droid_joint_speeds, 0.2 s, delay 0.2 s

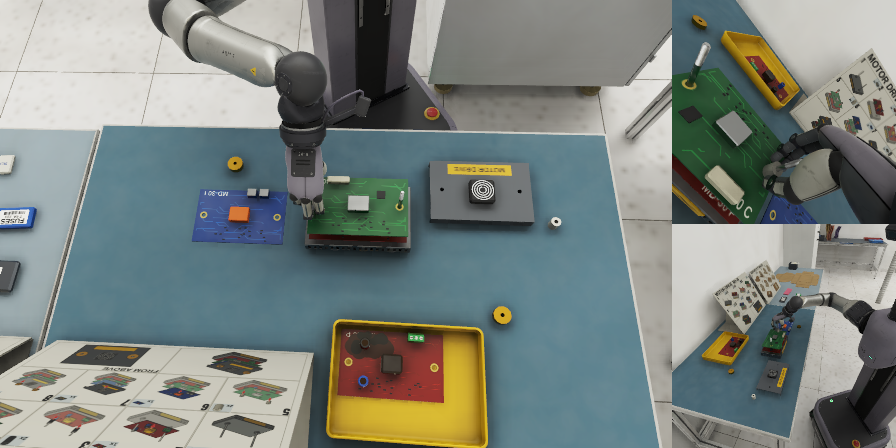R joints 140 106 48 127 -126 -82 55, 408 -380 85, 0 0 -100, 86 -52 0, 15, tips 13 24 105, 20 52 105, 5 51 105, -8 36 47. Torso joints 621. Base. Camera 711 -471 775, -34 13 -93, 47 88 -5

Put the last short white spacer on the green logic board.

[0.00, 0.00, 0.00, 0.00, 0.00, 0.00, 0.00, 0.64, 0.000, 0.000, 0.000, 0.000, 0.000, 0.000, 0.003, 0.005, 0.000, 0.000, -0.004, 0.016, 0.000, 0.000, 0.000, 0.00]
